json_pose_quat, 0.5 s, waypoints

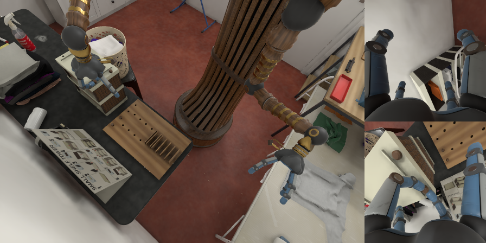R 770 -207 1043, 2 -12 -99, 91 41 -3, 14, tips 0 -16 162, 129 0 171, 0 17 162, -124 0 174. L 380 664 1000, 81 14 -57, -40 -59 -70, 195, tips 0 110 179, 110 0 179, 0 -110 179, -110 0 179. Base. Camera 823 462 1803, -34 -29 -90, -80 60 10
{"right": {"position": [0.770, -0.207, 1.043], "rotation": [0.044, 0.541, 0.839, -0.045], "gripper": 0.014, "thumb": [0.000, -0.016, 0.162], "index": [0.129, 0.000, 0.171], "middle": [0.000, 0.017, 0.162], "ring": [-0.124, 0.000, 0.174]}, "left": {"position": [0.380, 0.664, 1.000], "rotation": [0.263, -0.806, 0.370, -0.380], "gripper": 0.195, "thumb": [0.000, 0.110, 0.179], "index": [0.110, 0.000, 0.179], "middle": [0.000, -0.110, 0.179], "ring": [-0.110, 0.000, 0.179]}, "base": [0.000, 0.000, 0.000]}

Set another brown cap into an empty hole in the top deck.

{"right": {"position": [0.770, -0.207, 1.037], "gripper": 0.000, "thumb": [0.000, -0.014, 0.161], "index": [0.130, 0.000, 0.171], "middle": [0.000, 0.014, 0.160], "ring": [-0.128, 0.000, 0.172]}, "left": {"rotation": [0.263, -0.806, 0.371, -0.380]}}
